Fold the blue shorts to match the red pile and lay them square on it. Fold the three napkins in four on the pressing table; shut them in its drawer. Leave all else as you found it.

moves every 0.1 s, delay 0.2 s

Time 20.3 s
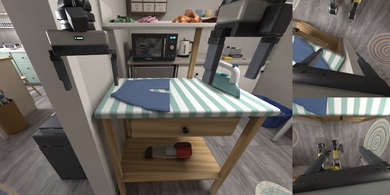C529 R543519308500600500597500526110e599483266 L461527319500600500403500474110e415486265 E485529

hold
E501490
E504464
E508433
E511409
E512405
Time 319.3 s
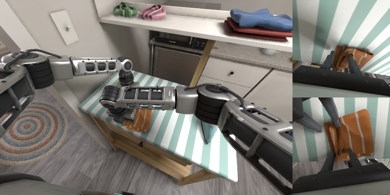C549 R474616318510598518596495474042e538553293 L475615339506595468596486477042e420541312 E509549

R491500503501500504500 L492501502
R483500505502499508500 L486500504
R483494504503499509500 L485494504
R489487503503499508500 L488487503
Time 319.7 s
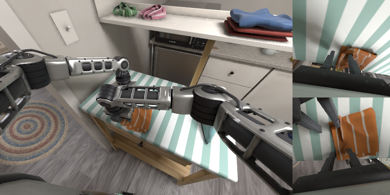C549 R470616319507598519597498474042e536553293 L472615340506595468596486477042e417541311 E509549

R495483502502498506500 L494484502501500500500e493489499
R499484500501496504500 L498485501502500500500e494488499
R502485499501494503500 L499485501503500500500
R503486499502494502500 L499486501504500500500
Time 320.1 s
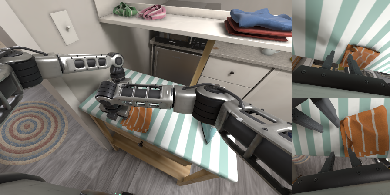C549 R465612321495597522597510476042e538552293 L467611341507595469596486477042e414538310 E509549

R506486499502494502500 L501487501504500500500
R509487498502493502500 L501488500504500500500
R512487498502493501500e518490505 L501488500504500500500
R513488497501494501500e519491504 L501488500503500500500
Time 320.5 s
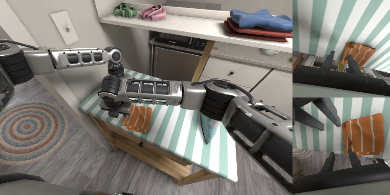C549 R466605320489596524598515486042e544550295 L467605342507596474596487476042e411534309 E509549

R515489496501494502500 L501489500503500500500
R518489495502494502500 L501490500504500500500
R521490494502494501500 L502491499504500499500
R522491494501494501500 L503492498503499499500
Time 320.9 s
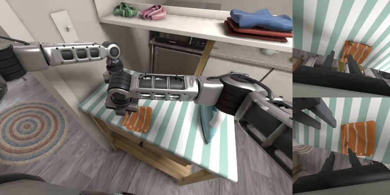C549 R472600319484596525598517496042e553547296 L467599342507598480596488476042e408531308 E509549

R523492494501494501500 L503493499503499500500
R524494494501494501500 L503494499503500500500
R520496495501495501500 L502496499503500500500
R514497496 L502497499
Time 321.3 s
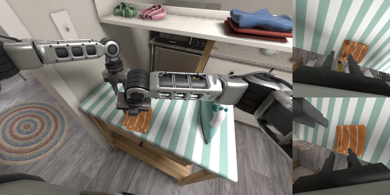C549 R482595316480594526598519506042e565546296 L468596341508599485596489476042e406530307 E509549

R507499498500499500500
R502500500
hold
hold
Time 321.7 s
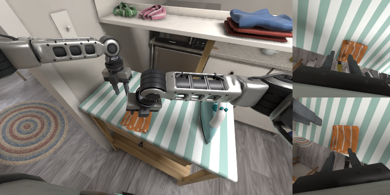C549 R488594314477594526597520511042e573546294 L469594341507599488596490476042e406529307 E509549

R503499499501499500500 L502500498500498500500
R508498499502497500500 L504501495501494501503
R512496498503495501500 L507501493501490502500e501495501
R515495497503494501503e520494494 L509500492501487502500
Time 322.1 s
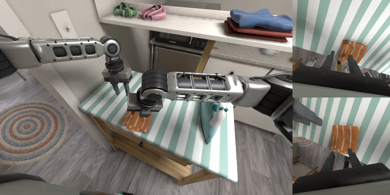C549 R489594314477594527597520512042e573545294 L469594340508599488597490478042e406529307 E509549

R517493497504493501500 L510500490501485502500
R518492497504493500500 L509501490501484501503
R518492498504492500500 L509502490500484501500
R517491498504492501500 L509502491500484502500
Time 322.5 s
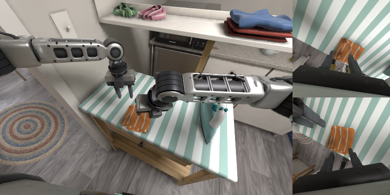C549 R496591313473592529595521523045e582544291 L473595336507599492600493498048e407527308 E509549

R517490498504493501500 L509503491501484502500
R517490498504493500500 L508503492501484502503
R515489498504492501500 L507503492501484502500
R515489498505492501503 L507503493501483502500
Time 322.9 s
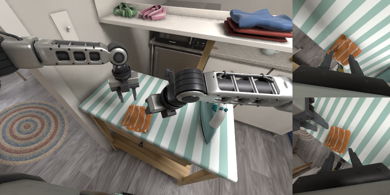C549 R504587312469590532592519535045e592541286 L477596332506600494597495523051e408527308 E509549

R515488498505492501500 L506503493501483502500
R515488499504492500500 L505504494500484502504
R514488499504493500500 L505504495500484502500
R513488499504493501500 L504504496501484502500e506498503
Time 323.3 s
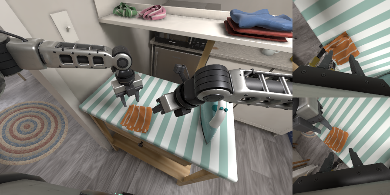C549 R511582311464587534586518547048e601538280 L480597329504600497588498547055e410528309 E509549

R512487499504492501500 L503504497501484502500
R512486499504492501500 L502505498501484502503
R512486500505492501500e513489484 L501506498501483502500
R511487500505493501500 L501506498501484502500
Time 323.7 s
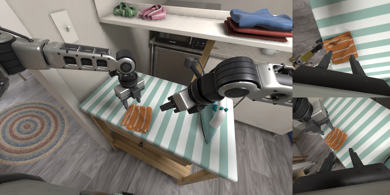C549 R516576310459584535580515558048e608535273 L482599327502600499574499567058e412528310 E509549

R511485502506493504500 L501506499500485501500
R510483505508492507500 L500508500500485500500
R510482508509492509500 L500512500500485500500
R509480511510492510500 L500515500500486500500
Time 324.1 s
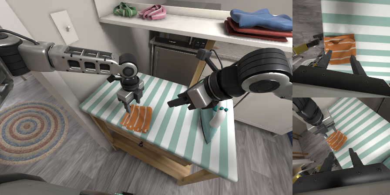C549 R522569311451579537572513568048e614532265 L482602327500600500556500583058e414529311 E509549

R509479513510492511500 L500517500500486500500
R509479513510492511500 L500517500500486500500
R508480512510492510500 L499515500500489500500
R506481510511492510500 L499513501501492500500e501504500
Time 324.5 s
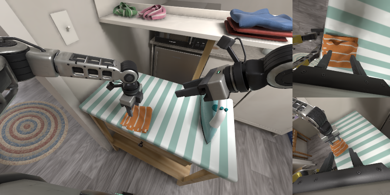C549 R526560316435564541561512579048e620532254 L482608327500600499536501593058e415533311 E509549

R504483509511492511500 L497512501e501502500
R504483508510492511500 L494511501500499500500
R504485507510493510500 L492510502
R503487506509493508500 L492509502
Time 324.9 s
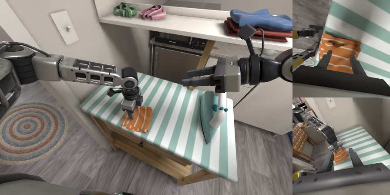C549 R528552320421546541549508587048e622534247 L481614327500600500526500596058e415535311 E509549

R502490505507495506500 L494506502
R500493503505496505500 L496504501
R500496501 L498502501
hold
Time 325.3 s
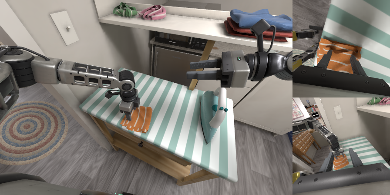C549 R529547323413532538541502591048e622538246 L478618328500600500526500597058e413537310 E509549

R500500500
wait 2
L499500500
L498501500
L498502500
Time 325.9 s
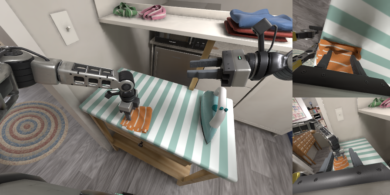C549 R529546323412530537539502592048e622539246 L478618328500600500526500597058e413537310 E509549

L498502500
L497502501
L497503501
hold
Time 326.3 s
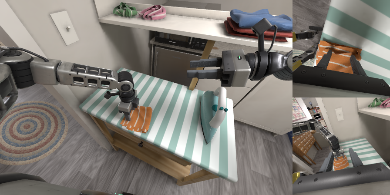C549 R529546323412530537539502592048e622539246 L477619328500600500526500596058e412537310 E509549

L499501500
hold
hold
hold
hold
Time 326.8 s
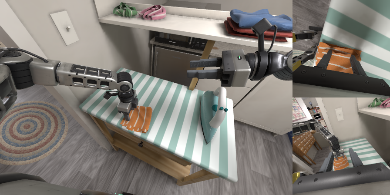C549 R529546323412530537539502592048e622539246 L476619328500600500526500597058e412538309 E509549

L500501500500499500500
hold
L500501500
L500502500
L500502501500501500500
L499501503500504500500
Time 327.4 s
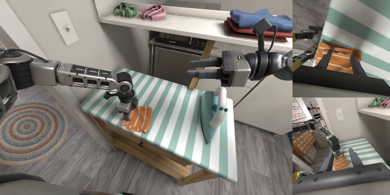C549 R529546323412530537539502592048e622539246 L476620328500600500525500597058e412538309 E509549

L497501507500506500500
L495501510500509500500
L494502512500511500500
L493502513500512500500
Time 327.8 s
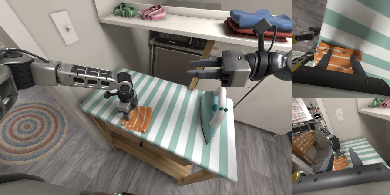C549 R529546323412530537539502592048e622539246 L475620330500600500530500595058e412538309 E509549

L492502514500512500500
L492502514500512500500
L492502513500512500500
L492501512500512500500
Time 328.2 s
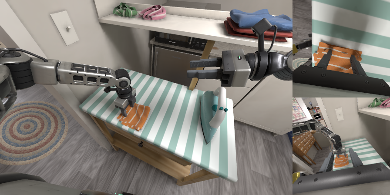C549 R529546323412530537539502592048e622539246 L473621336500600500547500588058e411538309 E509549

L492501511500513500500
L492502511500513500500
L492502511500512500500
L492501510500512500500
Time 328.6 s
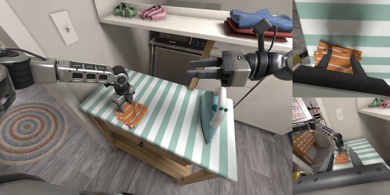C549 R529546323412530537539502592048e622539246 L470620341500600500563500578058e411538309 E509549

L492502510500512500500
L492502509500513500500
L492502508500513501500
L491502507500512501500
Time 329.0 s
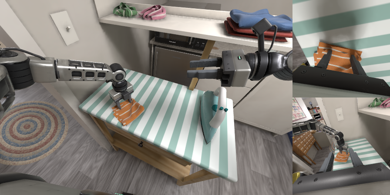C549 R529546323412530537539502592048e622539246 L466621345500600500576500565058e411538309 E509549

L491501506500512500500
L491502506500513500500
L491502505500513500500
L492501504500512500500
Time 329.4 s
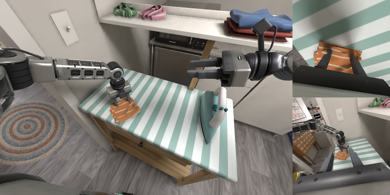C549 R529546323412530537539502592048e622539246 L463620349500600500587500549058e410538308 E509549

L492501504500512500500
L492502504500512500500
L492502505500512500500
L493501505500513501500
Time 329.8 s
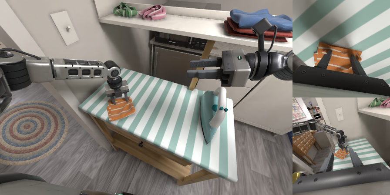C549 R529546323412530537539502592048e622539246 L460620351500600500595500531058e408538308 E509549

L493502504500513501500
L493501504500512500500
L492501503499512500500
L492502503499513500500
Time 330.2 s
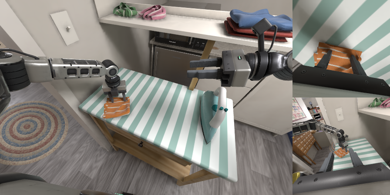C549 R529546323412530537539502592048e622539246 L457621353500600500599500512058e408538307 E509549

L491501503500513500500
L490501503500512500500
L490501503500512500500
L490501503500512500500
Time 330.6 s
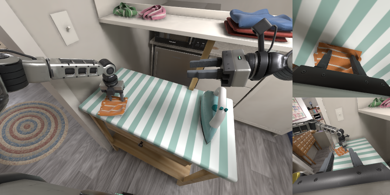C549 R529546323412530537539502592048e622539246 L453620354500600500600500492058e406538307 E509549

L489501503500512500500
L487501503500511500500
L484502500500510500500
L481501496500508500500
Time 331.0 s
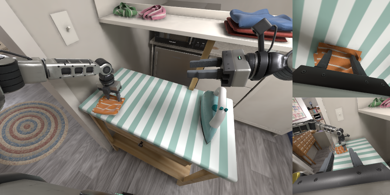C549 R529546323412530537539502592048e622539246 L449620356500600500597500474058e404538305 E509549

L479501493500506501500
L478502492500505501500
L481502492500504500500
L485502493499503500500
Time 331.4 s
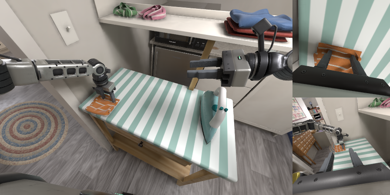C549 R529546323412530537539502592048e622539246 L441620354500600500592500462058e399538302 E509549

L491502495499502500500
L496502498
hold
hold
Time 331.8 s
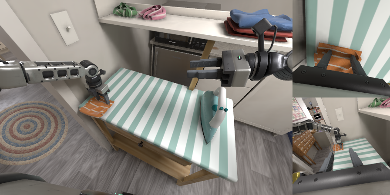C549 R529546323412530537539502592048e622539246 L434621352500600500590500457058e395537299 E509549

hold
L499502499
L499502497
L498502496
L498502495
L498502494
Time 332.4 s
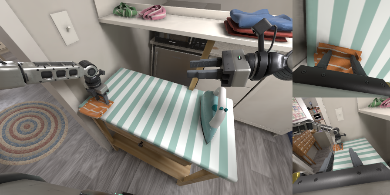C549 R529546323412530537539502592048e622539246 L434620351500600500590500457058e394537298 E509549

L497502494
L498502495
L499502496499501501500
hold
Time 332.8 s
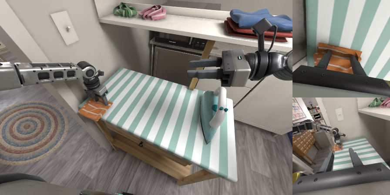C549 R529546323412530537539502592048e622539246 L433620349500600500590500457058e392537297 E509549

L500502499500500500500
hold
hold
L501495499
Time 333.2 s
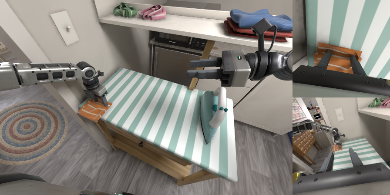C549 R529546323412530537539502592048e622539246 L432620349500600500590500456058e392537296 E509549

L501486498499499500500
L503475499
L505468499502499499497
L509465497505497497500
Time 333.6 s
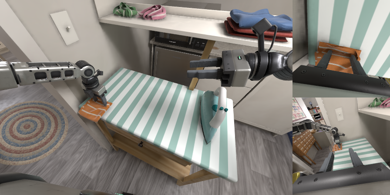C549 R529546323412530537539502592048e622539246 L433618348500600500590500457058e391536296 E509549

L513464495508496496497
L519463493509496495500
L522464492509496495497
L521464494510496495500e492489491
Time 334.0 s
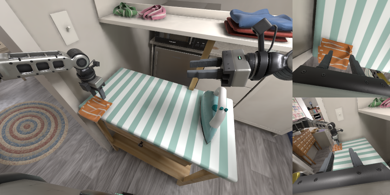C549 R529546323412530537539502592048e622539246 L436603347504600507592500460052e387531292 E509549

L519463496510496495497e495487492
L517462498510496495500
L516462501511496496500
L515461503512497497500
